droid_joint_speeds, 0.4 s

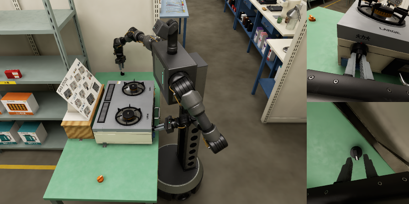R joints 76 78 -122 51 -49 24 -58, 303 -792 925, 0 0 -100, -75 -67 0, 28. L joints -27 36 -82 134 67 -4 -14, 204 142 966, 88 -29 -38, -31 -95 0, 12. Torso joints 886. Base. Camera 466 1164 2120, -18 -74 -65, -96 27 -4

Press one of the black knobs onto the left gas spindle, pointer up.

[-0.02, 0.00, 0.01, 0.01, 0.02, 0.00, 0.03, 0.75, -0.01, 0.01, 0.00, 0.00, 0.00, 0.02, 0.01, 0.77, 0.000, 0.000, 0.000, 0.000]
